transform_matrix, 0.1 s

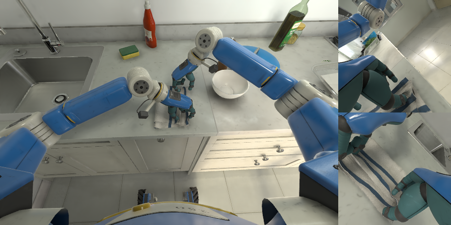R 574 -86 943, 0 -19 -98, 2 98 -19, 21, tips 15 22 124, 15 72 125, 6 44 74. L 432 -71 939, -1 -20 -98, 2 98 -20, 21, tips 15 -22 124, 15 -72 125, 6 -44 74. Base. Camera 126 -3 1420, 56 -2 -83, -4 -100 0
right matrix: -1.000 0.017 -0.005 0.574 0.017 0.981 -0.193 -0.086 0.001 -0.193 -0.981 0.943; gripper: 0.021; thumb: 0.015 0.022 0.124; index: 0.015 0.072 0.125; middle: 0.006 0.044 0.074
left matrix: -1.000 0.018 -0.005 0.432 0.019 0.980 -0.197 -0.071 0.002 -0.197 -0.980 0.939; gripper: 0.021; thumb: 0.015 -0.022 0.124; index: 0.015 -0.072 0.125; middle: 0.006 -0.044 0.074
base: 0.000 0.000 0.000

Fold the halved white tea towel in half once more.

right matrix: -1.000 0.016 -0.006 0.577 0.017 0.981 -0.194 -0.107 0.003 -0.194 -0.981 0.947
left matrix: -1.000 0.018 -0.004 0.428 0.018 0.980 -0.199 -0.091 0.001 -0.199 -0.980 0.944
